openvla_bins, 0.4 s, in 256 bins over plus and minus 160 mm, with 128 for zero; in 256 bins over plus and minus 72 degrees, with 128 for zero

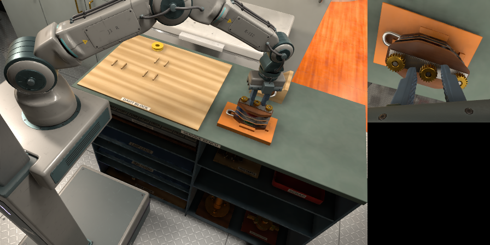R 263 -74 952, -7 65 76, 100 5 5, 33. Base. Camera 1585, 7 -65 -76

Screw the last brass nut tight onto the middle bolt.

128 128 129 134 73 66 77 128 128 128
